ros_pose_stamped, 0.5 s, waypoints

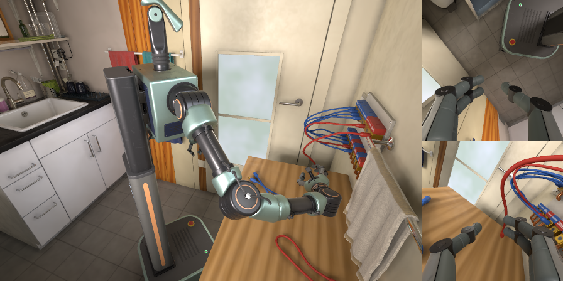R 524 -401 934, 61 75 -24, 72 -39 58, 37, tips 0 -27 145, 12 26 146, -12 26 147. L 279 257 730, 0 0 -100, -99 -10 0, 29, tips 0 24 146, 12 -23 147, -12 -23 146. Base. Camera -177 -841 1523, 40 77 -51, 88 -47 -2
right_pose: {position: {x: 0.5242, y: -0.4011, z: 0.9342}, orientation: {x: -0.569, y: -0.546, z: -0.610, w: 0.077}}
right_gripper: {position: 0.0367}
right_thumb: {thumb_x: 0.0000, thumb_y: -0.0275, thumb_z: 0.1453}
right_index: {index_x: 0.0115, index_y: 0.0262, index_z: 0.1461}
right_middle: {middle_x: -0.0115, middle_y: 0.0264, middle_z: 0.1465}
left_pose: {position: {x: 0.2786, y: 0.2567, z: 0.7298}, orientation: {x: 0.742, y: -0.670, z: -0.001, w: 0.000}}
left_gripper: {position: 0.0293}
left_thumb: {thumb_x: 0.0000, thumb_y: 0.0235, thumb_z: 0.1456}
left_index: {index_x: 0.0115, index_y: -0.0228, index_z: 0.1467}
left_middle: {middle_x: -0.0115, middle_y: -0.0229, middle_z: 0.1464}
base: {forward: 0.0000, left: 0.0000, turn_left: 0.000}

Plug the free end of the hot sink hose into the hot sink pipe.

right_pose: {position: {x: 0.5436, y: -0.4084, z: 0.8771}, orientation: {x: -0.609, y: -0.344, z: -0.713, w: 0.048}}
right_thumb: {thumb_x: 0.0000, thumb_y: -0.0273, thumb_z: 0.1452}
right_index: {index_x: 0.0115, index_y: 0.0266, index_z: 0.1462}
right_middle: {middle_x: -0.0115, middle_y: 0.0262, middle_z: 0.1465}
left_pose: {position: {x: 0.2787, y: 0.2570, z: 0.7295}, orientation: {x: 0.742, y: -0.670, z: -0.001, w: 0.000}}
left_gripper: {position: 0.0292}
left_index: {index_x: 0.0115, index_y: -0.0232, index_z: 0.1468}
left_middle: {middle_x: -0.0115, middle_y: -0.0227, middle_z: 0.1464}
base: {forward: 0.0000, left: 0.0000, turn_left: -0.001}
